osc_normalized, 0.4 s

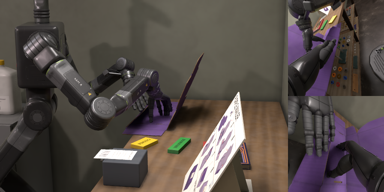R 464 -23 865, 2 0 -100, 52 85 1, 96, tips 16 -9 123, 21 106 124, 4 109 124, -13 107 121, -28 104 102. L 358 84 872, 2 -8 -100, -25 97 -8, 28, tips 55 -104 74, 27 -143 97, 4 -151 106, -14 -144 99, -40 -123 85. Base. Camera 263 -1927 1398, 8 97 -22, 100 -8 -2

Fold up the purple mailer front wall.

[0.001, -0.003, -0.001, 0.000, 0.000, 0.000, -0.80, 0.000, 0.000, 0.000, 0.000, 0.000, 0.000, 0.001, -0.013, 0.001, 0.000, 0.000, 0.000, 0.000, 0.000, 0.000, -0.002, 0.111, 0.083, -0.012, 0.001, -0.042, 0.40, 0.000, 0.000, 0.000, 0.000, 0.000, 0.000, 0.000, 0.000, 0.000, -0.020, -0.009, -0.024, 0.000, 0.000, 0.000, 0.000, 0.000, 0.000]
